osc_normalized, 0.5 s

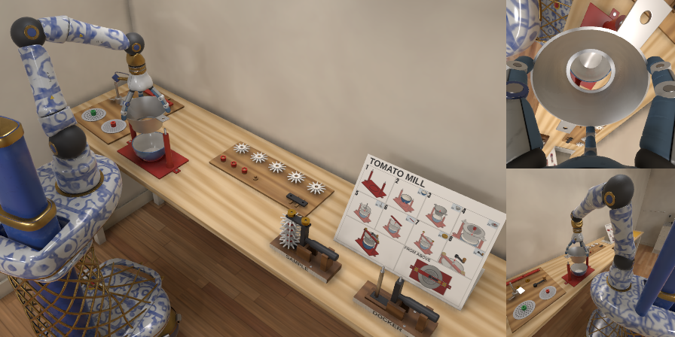R 384 -65 1022, -1 -1 -100, 95 -31 0, 142, tips 0 -90 141, 77 44 142, -79 45 141. Base. Camera -864 -1056 1987, 71 32 -63, 40 -91 0

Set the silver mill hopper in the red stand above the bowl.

[0.002, 0.002, -0.206, 0.000, 0.000, 0.000, -1.00, 0.000, 0.000, 0.000, 0.000, 0.000, 0.000, 0.000, 0.000, 0.000, 0.000, 0.000, 0.000]
